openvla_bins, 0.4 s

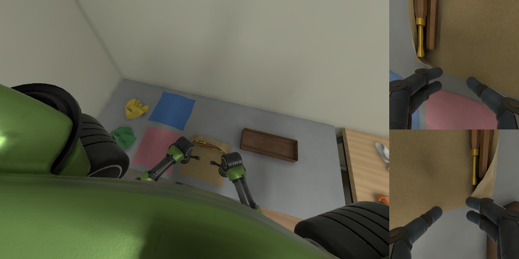R 181 201 874, 14 -4 99, 26 -96 -8, 34, tips 0 -26 145, 12 25 147, -12 25 147. L -37 139 903, 14 -4 99, -27 96 8, 34, tips 0 26 145, 12 -25 147, -12 -25 147. Base. Head 18 66. Camera 1741, 0 -41 -91

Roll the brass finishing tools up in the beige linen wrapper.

128 121 115 128 128 128 69 128 128 128 128 128 128 128 128 128 127 122 115 128 128 128 69 128 128 128 128 128 128 128 128 128 128 128 128 128 128
